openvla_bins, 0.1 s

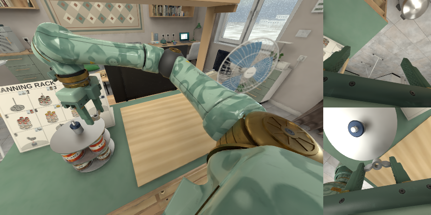R -231 26 381, 1 78 63, 10 -63 77, 53. L -459 218 17, -33 53 78, -61 50 -61, 110. Base. Head -52 39. Camera 489, 0 -78 -63

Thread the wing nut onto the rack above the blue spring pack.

113 123 119 128 113 116 92 128 128 128 128 128 128 255 128 128 128 128 128
